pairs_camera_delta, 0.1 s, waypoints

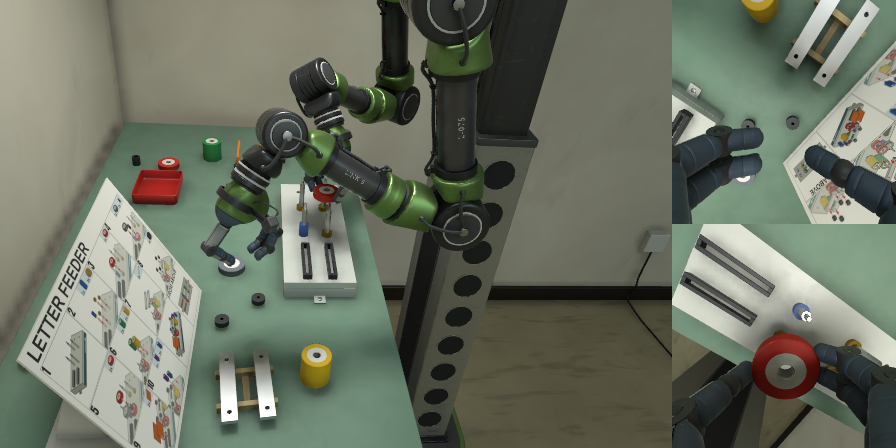R -20 -74 1215, -10 83 56, -70 -46 55, 50, tips 0 -33 145, 12 33 146, -12 34 146. L -160 62 957, -9 83 55, -78 29 -55, 32, tips 0 25 130, 12 -24 131, -12 -24 131. Base. Camera 773, 9 -83 -55

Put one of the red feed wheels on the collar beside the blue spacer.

R: position x=+10 y=+7 z=+5 rotation rx=+0.1 ry=-0.4 rz=-1.5 grip=-15 thumb thumb_x=+0 thumb_y=+16 thumb_z=-4 index index_x=+0 index_y=-14 index_z=-3 middle middle_x=+0 middle_y=-14 middle_z=-3 | L: position x=+0 y=+0 z=-1 grip=+1 thumb thumb_x=+0 thumb_y=+0 thumb_z=+0 index index_x=+0 index_y=-1 index_z=+0 middle middle_x=+0 middle_y=+0 middle_z=+0 | base forward=+0 left=+1 turn_left=+0.0
